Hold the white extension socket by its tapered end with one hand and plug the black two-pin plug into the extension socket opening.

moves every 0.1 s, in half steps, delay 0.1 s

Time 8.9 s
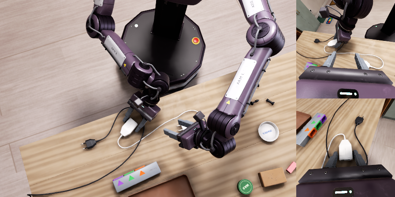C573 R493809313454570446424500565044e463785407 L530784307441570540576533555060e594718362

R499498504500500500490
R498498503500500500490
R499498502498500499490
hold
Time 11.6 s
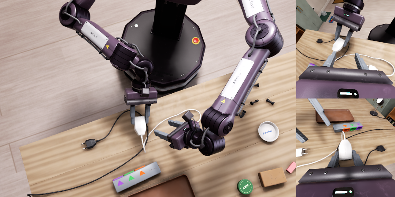C573 R501797313499563423403479484041e439774411 L521786306439570536574534559060e594719362

R513496506496464509500 L491500503500498500500
R511496505499464509500 L493498503
R511496505499464509500 L493498503
R510496507497466508500
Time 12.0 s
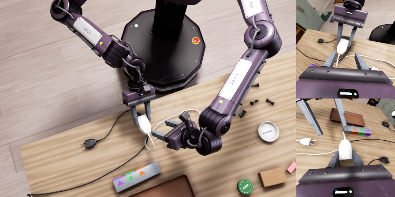C573 R504797314518563424415471456041e432768414 L518786306438570536573534560060e592720362

R510496507497470508500 L495500504500498500500
R507496505498478506500 L495500504
R505498503498486503500 L496500502
hold
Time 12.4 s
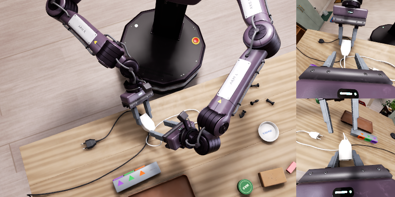C573 R506797314529563427426466442041e430767415 L517786306438570535572534560060e592721362

R501498503500498500500 L499500504
hold
hold
hold
